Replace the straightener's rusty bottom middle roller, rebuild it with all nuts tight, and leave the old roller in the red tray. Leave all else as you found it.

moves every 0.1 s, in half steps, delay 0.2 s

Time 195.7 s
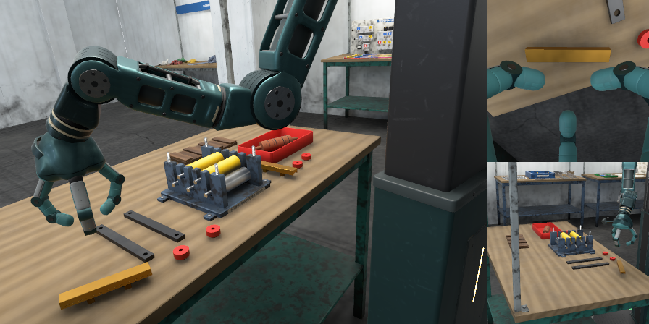C522 R427569372500600500600500496049t500467638i529517637m471516638e504527394

R501572502
R501550502
R500524500
R500508500
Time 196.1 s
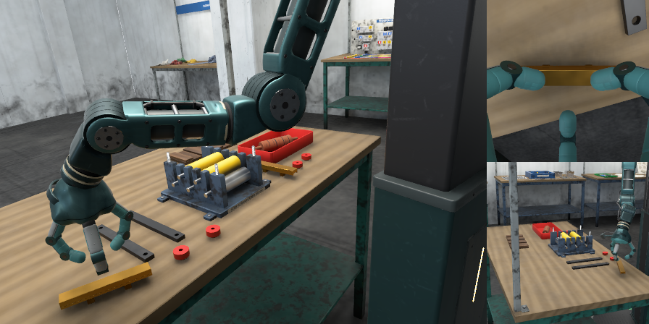C522 R427588373501600500600499496049t500467638i529517637m471516638e506528395

hold
hold
R500516500
R500534500
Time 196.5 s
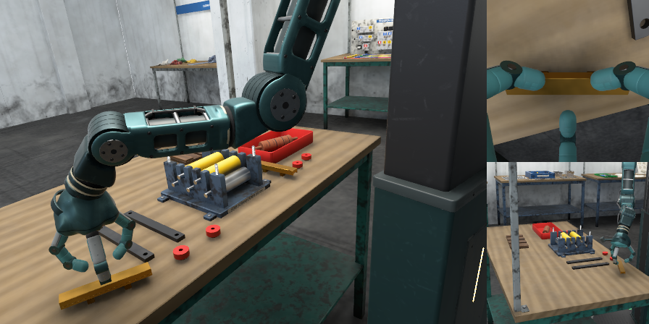C522 R427590373500600500600500496049t500467638i529517637m471516638e506528395

R501540502501500502500
R501532502
R500520500
R500506500
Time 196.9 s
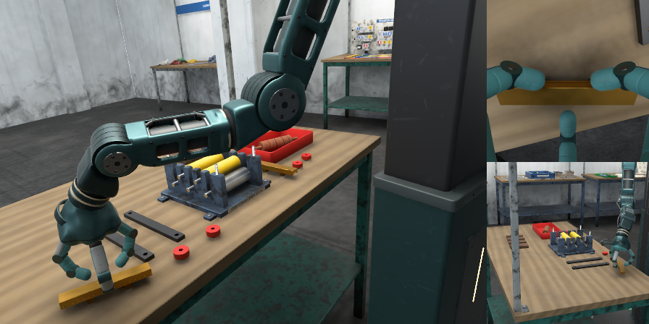C522 R427595373500600500600500496049t500467638i529517637m471516638e506528395

hold
hold
Rt500503499i498499499m502499499
Rt500509499i493496499m507496499
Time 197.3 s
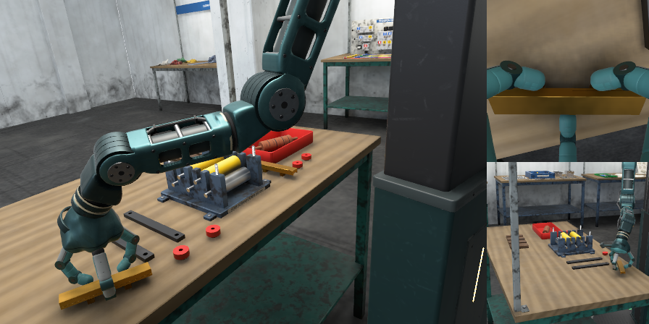C522 R427598373499600500600501496049t500467638i529517637m472516638e505528395

Rt500512499i490494499m510494499
Ri490494499m510495499
Rt500510500i489494500m499500499
Rt500502498i498499498m504498497
Rt500505495i493496494m511493492
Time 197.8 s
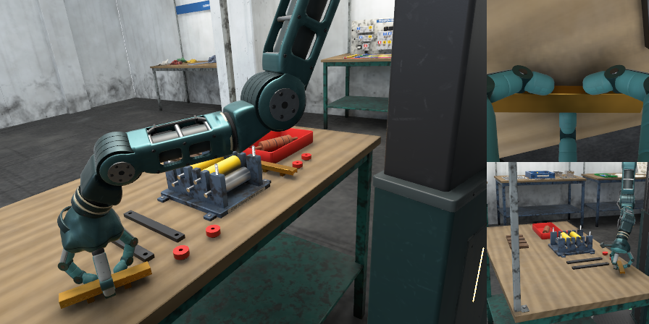C522 R427598373499600500600501496031t500477637i520511637m478513638e506528395

Rt500505494i492495492m517490490
hold
Rt500506496
Rt500507496i491495494m515491492
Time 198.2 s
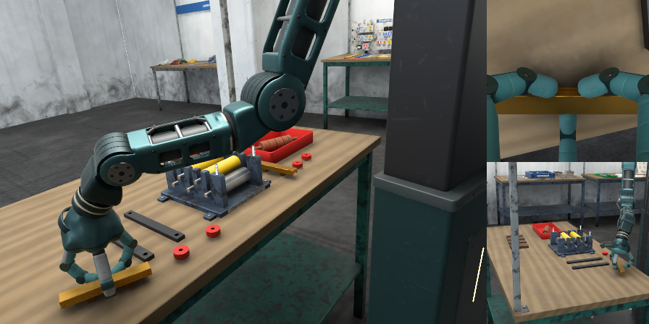C522 R427598373500600500600500496027t500480635i517510635m477513636e506528395

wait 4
R500496500
R500494500
hold
hold
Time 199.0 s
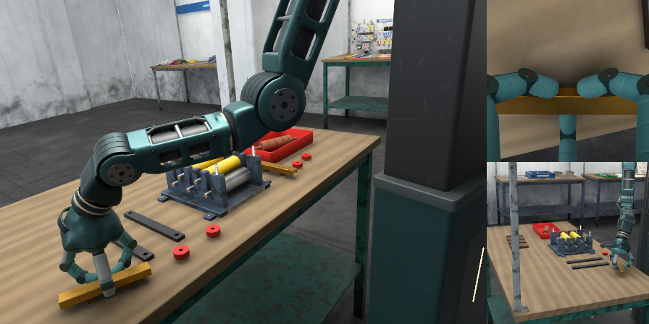C522 R427598373500600500600501496026t500481635i517510635m477513637e506528395

hold
R503476505500504500500
R508454516500508500500
R521446549500520500500i490495493m517491490
R532450580500530500500t500508495i489494492m518490489
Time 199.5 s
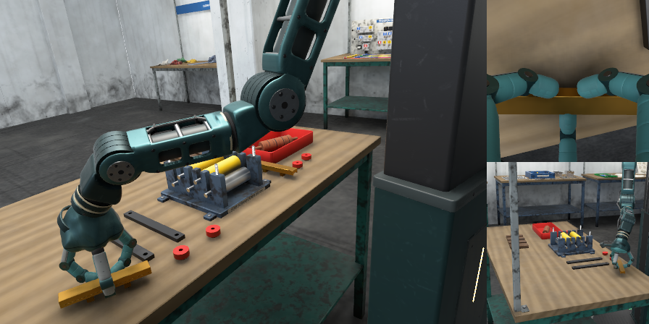C522 R427595374499600500600501494026t500481635i517510635m477513637e507529396

R538456597500536500500t500509494i487493491m520489488
R538462597500538500500t500509493i487493490m521488487
R539468594502540499500i487493490
R536468589502540499500
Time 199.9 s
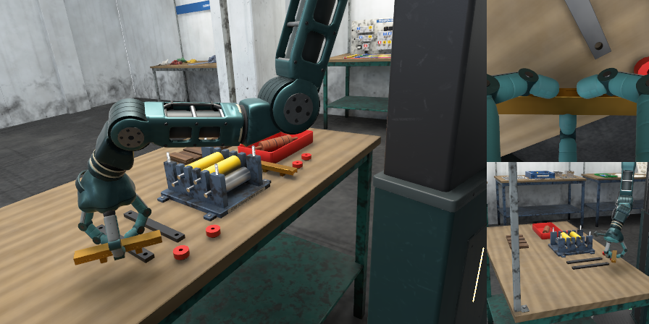C522 R432586387499600500597501477026t500482635i516509635m477513637e514532401

R534468588502540499500
R533470586502540499500
R533470586502540499500
R533470586500540500500
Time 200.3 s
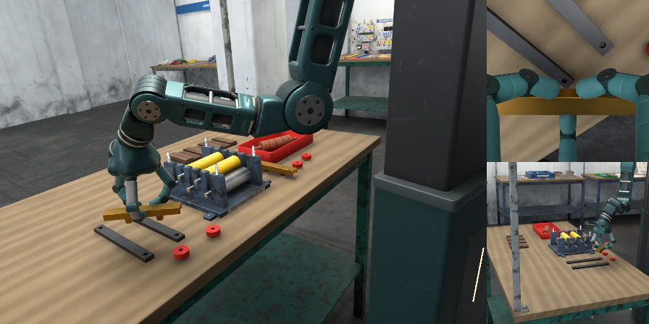C522 R441579408499600501585501447025t500482635i516509635m476514637e521534406

R534470588502540499500
R534470588502540499500
R536466589502540499500
R536466594502540499500
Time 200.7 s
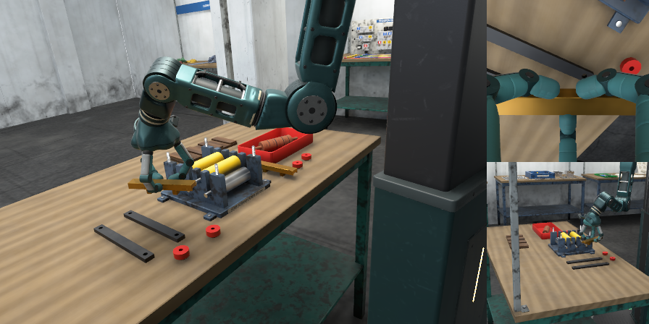C522 R447574424500600501569501428025t500482635i516509635m476514637e523534408

R538468597502538499500
R537474595502534499500
R527502569502526499500
R513526537501514502500
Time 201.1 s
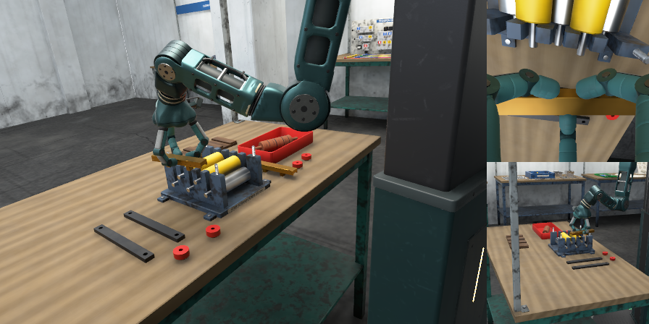C522 R454568443500600502546501411025t500482635i516509635m476514637e522534412

R506526513501506502500
hold
R501500497502500499500
hold
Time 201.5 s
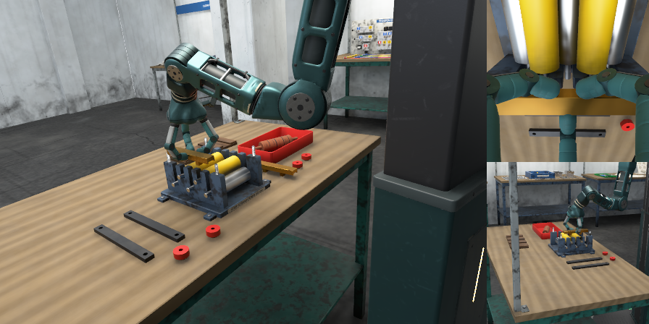C522 R458571454500600502534502406025t500482635i516509635m476514637e523534413

R500498500
hold
hold
hold
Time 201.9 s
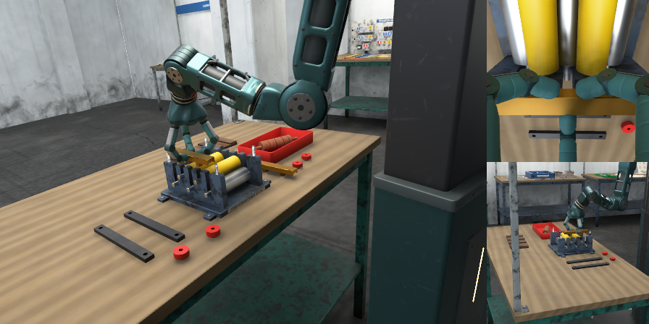C522 R458571453501600502534502406025t500482635i516509635m476514637e523534413

R500498500
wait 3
R502498499495500503500
R502498499492500506500
R502496499492502506500
R499498498492500506500
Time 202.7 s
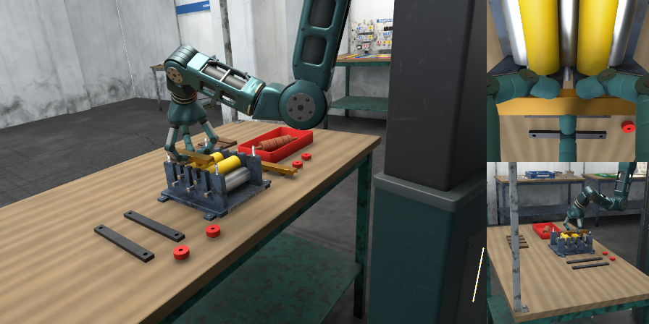C522 R458571453500600501534501406025t500482635i515509635m476514637e523534413

R500508500495500503500
R502518499
R502522499
R500522500
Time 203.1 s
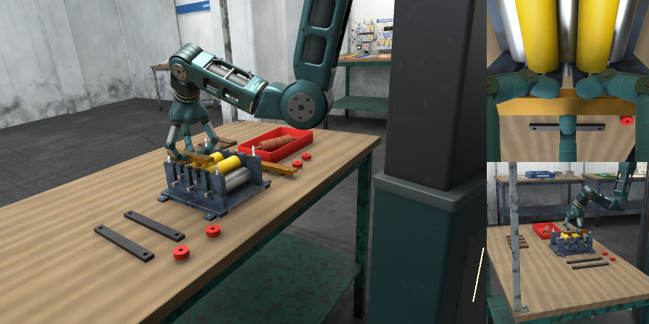C522 R458572453497600496534497406025t500482635i515509635m476514637e524534414

R500522500
R500518500
R502510499
hold
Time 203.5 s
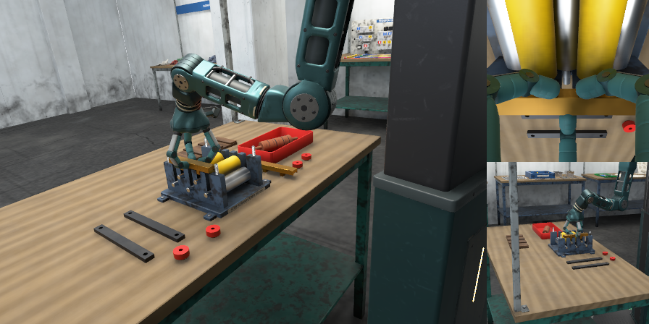C522 R458578453497600496534497406025t500482635i515509635m476514637e525534413

hold
R500502500t500508494m520488487
Rt500503497i494496494m515491491
Rt500493502i504502500m505497497
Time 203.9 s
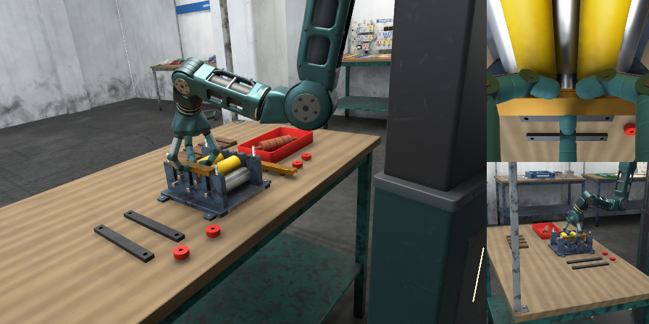C522 R458578453497600496534497406025t500482635i515509635m476514637e525534413

R500500500t500486503i512507502m497502500
R500498500t500484503i514508502m496502499
R500492500t500490501i513507502m495503500
R500474500i505503501
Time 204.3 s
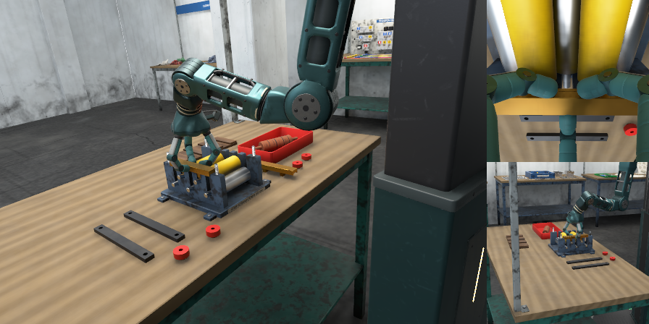C522 R458579453497600496534497406036t500474636i521512635m475514637e525534413

R497458495t500500499m499501500
R474464469i499499500
R450482442502500499500t500501500
R436508425
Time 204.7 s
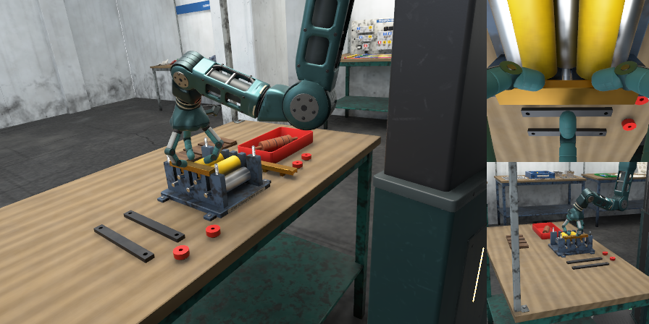C522 R458574453497600496534497406050t500467637i529517637m472516636e524534413

R432528423502500496500
R436546425
R438552428502500499500
R441556429
